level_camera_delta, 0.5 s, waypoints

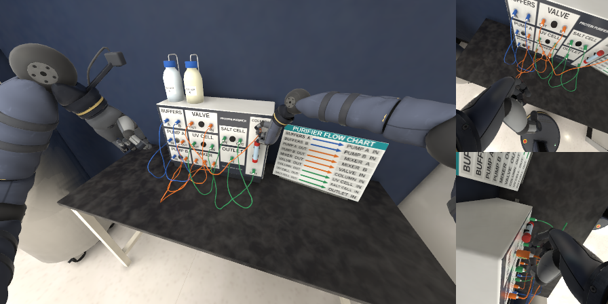R 116 298 572, -68 36 64, 30 93 -21, 0, tips 17 39 105, 22 49 105, 7 45 63, -10 43 57, -22 41 51. L -207 223 336, 62 75 -23, 32 -51 -80, 21, tips 16 -22 106, 17 -72 107, 6 -43 74, -10 -40 66, -22 -39 60. Base. Head 4 34. Camera 623, 0 56 83, 100 0 0

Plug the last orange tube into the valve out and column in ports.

R506499513501500500500t502507497i499494498m500500500r499501499l501500501 L501501503500500500501t500500500i499499500m500499501r500500500l500500499 B500500500 E499501
